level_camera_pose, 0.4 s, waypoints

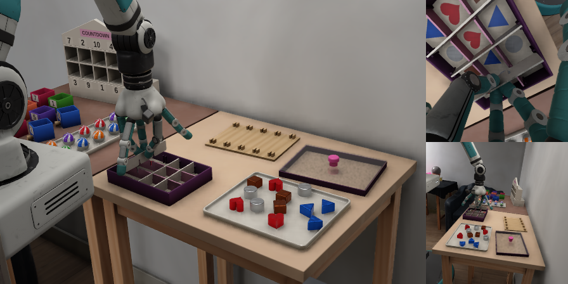R -169 552 1166, 0 100 0, -78 0 62, 2, tips 0 -8 146, 101 -33 138, 6 7 147, -7 7 147, -103 -33 138. Camera 613, -2 42 91, 100 4 0
R458638541500600500422500562002t500500500i500500500m500500500r500500500l500500500

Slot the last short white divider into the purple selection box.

R458639541500600500422500562000t500503499m497497498r504497498l496499496
